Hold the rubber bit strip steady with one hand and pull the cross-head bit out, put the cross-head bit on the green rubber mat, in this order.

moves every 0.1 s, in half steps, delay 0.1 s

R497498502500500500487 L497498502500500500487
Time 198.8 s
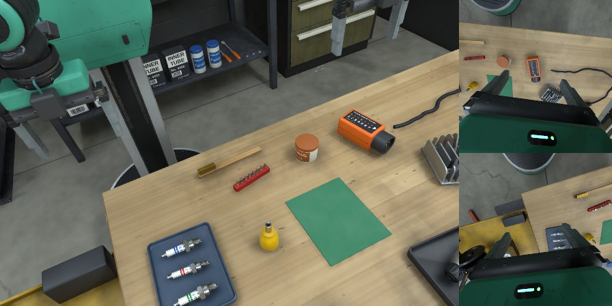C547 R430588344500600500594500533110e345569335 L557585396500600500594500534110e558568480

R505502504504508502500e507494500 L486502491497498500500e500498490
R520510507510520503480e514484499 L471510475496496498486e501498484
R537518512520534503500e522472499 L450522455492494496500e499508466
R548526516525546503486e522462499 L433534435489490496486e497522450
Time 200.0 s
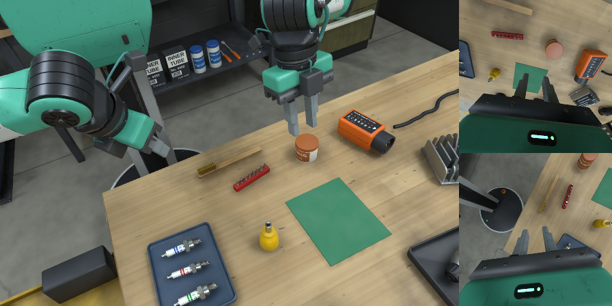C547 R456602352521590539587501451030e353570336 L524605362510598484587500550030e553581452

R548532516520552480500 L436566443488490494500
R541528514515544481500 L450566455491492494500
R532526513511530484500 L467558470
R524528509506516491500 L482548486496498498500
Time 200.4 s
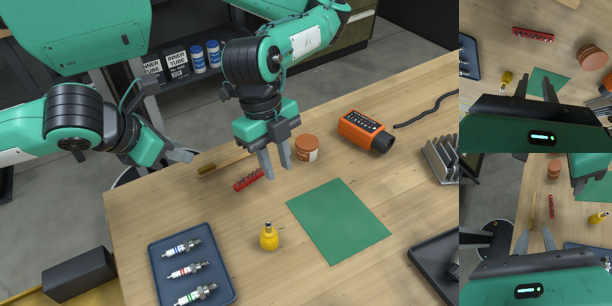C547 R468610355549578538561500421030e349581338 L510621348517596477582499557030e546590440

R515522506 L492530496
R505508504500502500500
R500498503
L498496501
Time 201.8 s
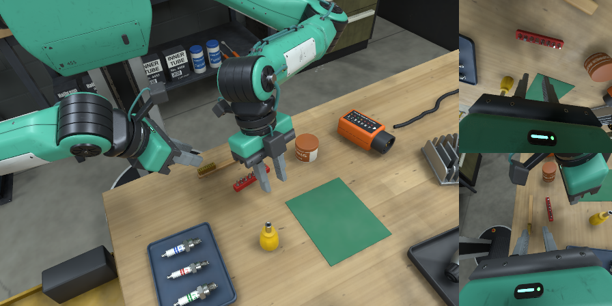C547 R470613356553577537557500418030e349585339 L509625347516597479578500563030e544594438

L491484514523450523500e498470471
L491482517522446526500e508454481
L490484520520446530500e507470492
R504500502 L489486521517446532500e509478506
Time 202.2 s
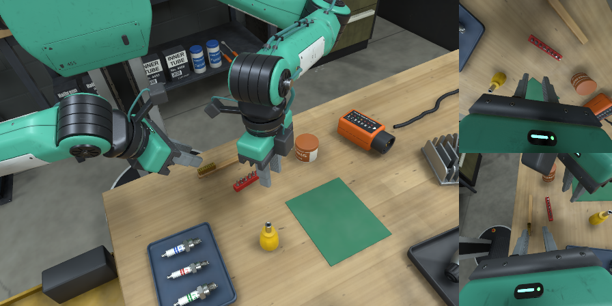C547 R470613356553577537557500418030e349585339 L507622349503600498551500586030e543588433

R513504500 L489488521513444533500e512492519
R524506499 L490488520510444533500e513504530
R533508497 L487492522507446535500
R542514496 L488494524502446536500
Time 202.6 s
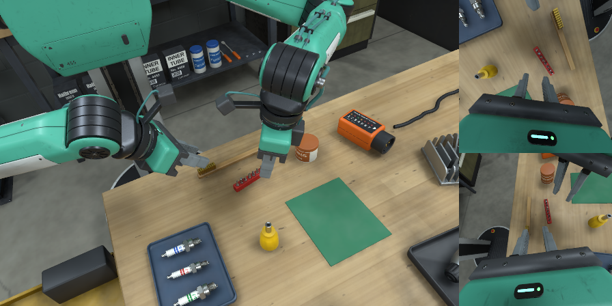C547 R474615356552577537558500418030e352586339 L505620353477597503512500599030e546586437

R549518495 L487494522499446536500
R550522497 L487496522495444536500
R545524496 L487498522491444534500e514528585
R535524496 L487502522489448531500
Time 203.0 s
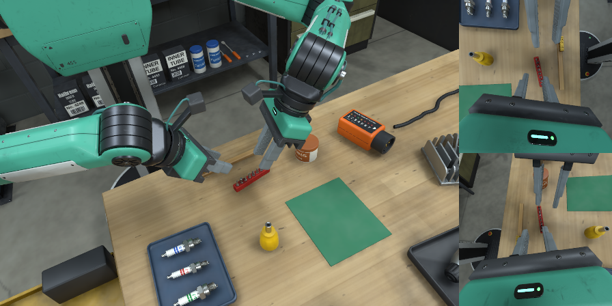C547 R485619355552577537558500418030e362586341 L503620358455588487472500596030e550590451

R526524498 L487506520488454527500
R514522499 L490508513490466520500
R507518500 L493512508492480513500
R502510499 L495508504496490505500
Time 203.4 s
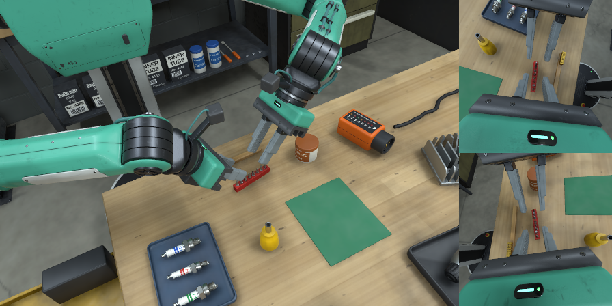C547 R490624354552577537558500418030e369589343 L501621361448578467446500584030e552593468

L497502502
hold
hold
hold
R503520508499502498500 L494502499
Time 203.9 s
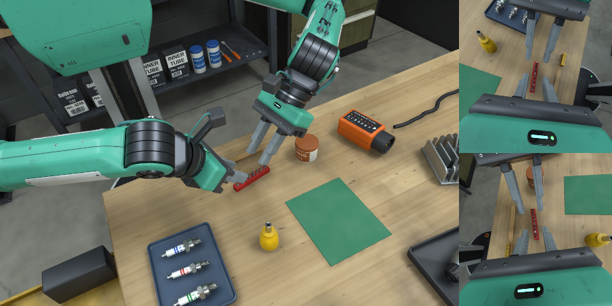C547 R491626354552577537558500418030e369589344 L501623361447577463442499582030e552593471

R505540514 L490506497
R504548512 L490512497
R502542506502502499500 L494516499498502501500
R500526503 L497516502
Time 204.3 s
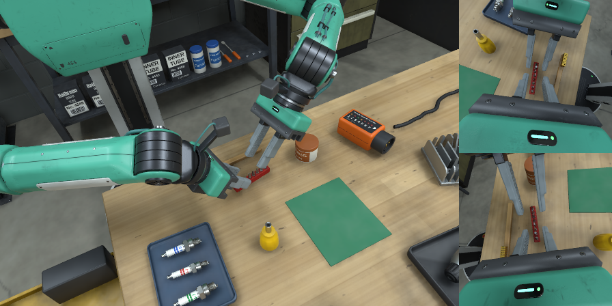C547 R492634356553576536557500418030e370593345 L500625361447577463443500582030e552594470

R498512501500500500470 L498514501
R497502500 L498508501
L496506501
hold
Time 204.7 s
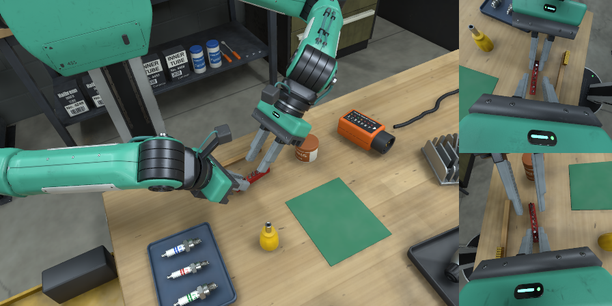C547 R492637356553576537557500418013e370595346 L500628361446576463443500582030e551596471

L497500502
hold
L498498501
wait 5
L496498501
hold
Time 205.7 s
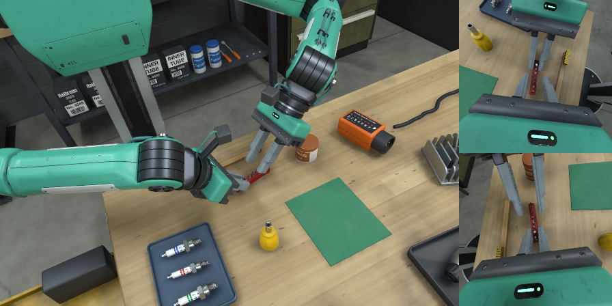C547 R492637356554576537557500418013e370595346 L500628361446576463443500582030e551596471

hold
hold
L498508501500498497500
L500518500
L500516500
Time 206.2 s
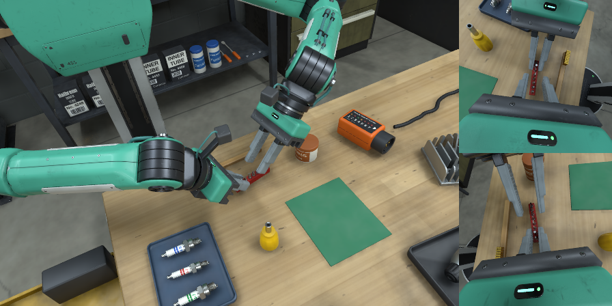C547 R492637356554576537557500418013e370595346 L500629361447576463443500582030e551596471

hold
L498500501
L497498502500498500470
hold
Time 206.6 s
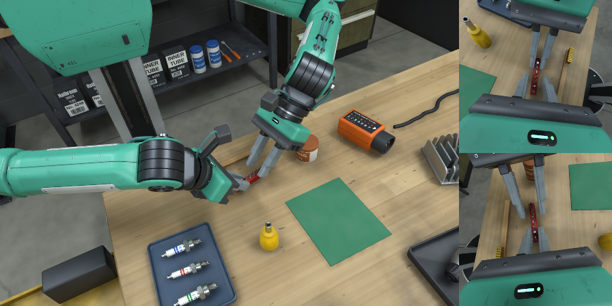C547 R492637356554576537557500418013e370595346 L500631361448577463442500582030e551597471

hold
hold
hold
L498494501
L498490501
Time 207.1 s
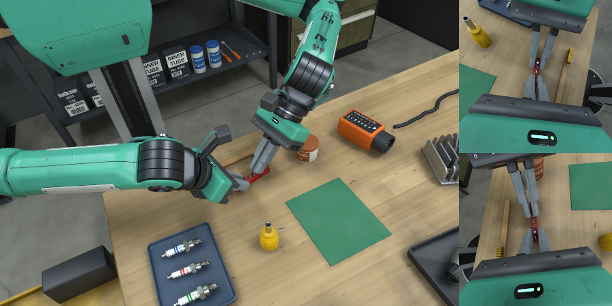C547 R492637356553576537557500418013e370595346 L500631361448577463442500581005e551597471

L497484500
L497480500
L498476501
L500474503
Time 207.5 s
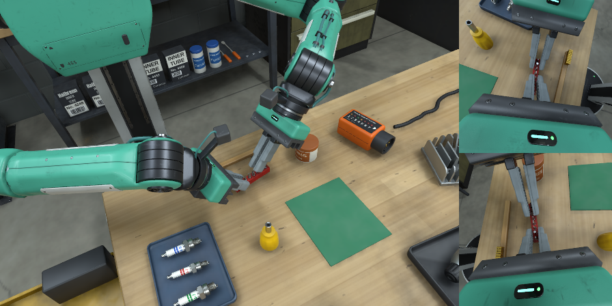C547 R492637356554576537557500418013e369595346 L500629360448577463442500581006e551596471

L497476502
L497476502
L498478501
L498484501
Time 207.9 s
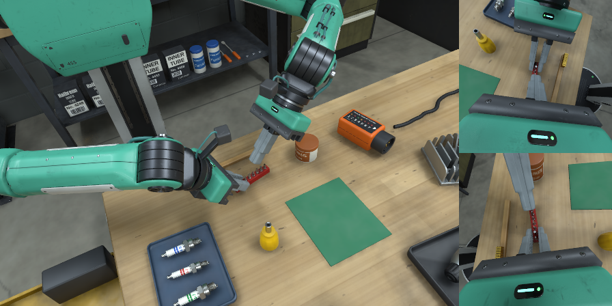C547 R492637356554576537557500418013e370595346 L500624361448577463442500581000e551595470

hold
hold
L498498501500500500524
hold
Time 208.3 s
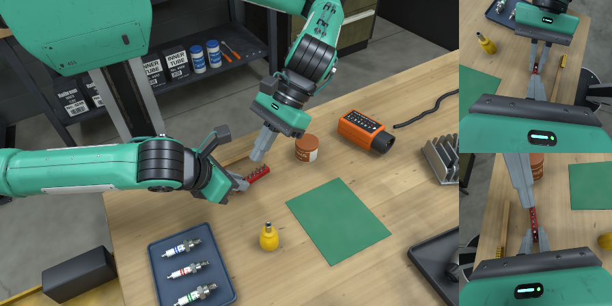C547 R492637356554576537557500418013e370595346 L500623361448577463442500581000e552594470

hold
hold
hold
L496508501
L496524501
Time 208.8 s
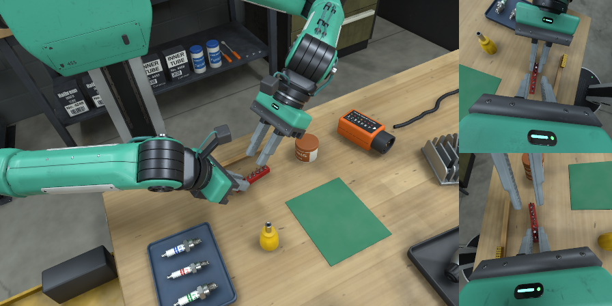C547 R492637356554576537557500418013e370595346 L500623361448577463442500581024e552594470

L496534501
L497536500
L498530501
L498518501
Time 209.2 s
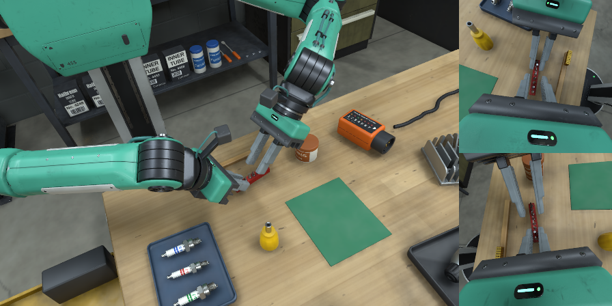C547 R492637356554576537557500418013e370595346 L500630360448577463442500581024e551596471

L498506501
hold
hold
L497498502500500500476
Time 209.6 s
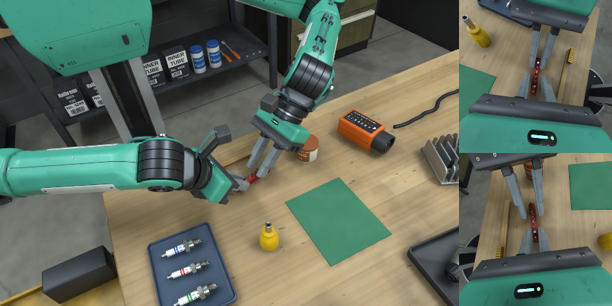C547 R492637356554576537557500418013e370595346 L500632360448577463442500581024e550597471

hold
L498498501
hold
hold
hold
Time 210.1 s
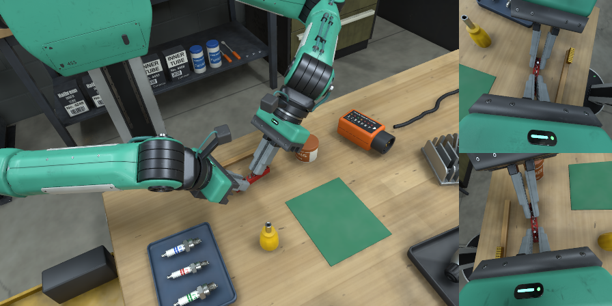C547 R492637356554576537557500418013e370595346 L500632361448577463442500581006e550597471

L498496501
L497494500499502498500
L497490500
L497486500
L498482501498500501500
L497480502
